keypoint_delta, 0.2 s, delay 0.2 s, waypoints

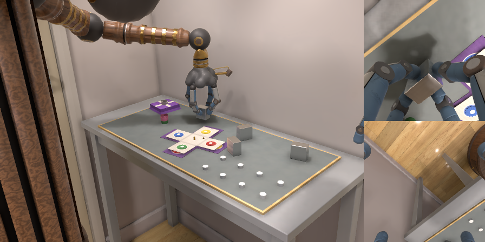R 423 356 620, 0 100 0, -65 0 76, 195, tips 0 -110 179, 109 0 179, 0 109 179, -109 0 179. L 49 533 1382, 0 100 1, 77 0 -63, 43, tips 0 29 178, 21 0 179, 0 -33 179, -22 0 178. Camera 598, -3 39 92, 100 7 0

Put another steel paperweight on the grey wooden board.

R500500499499501499501500501i500500500 L549463453485500506515501496t500470482i456500466m501546470r542499468
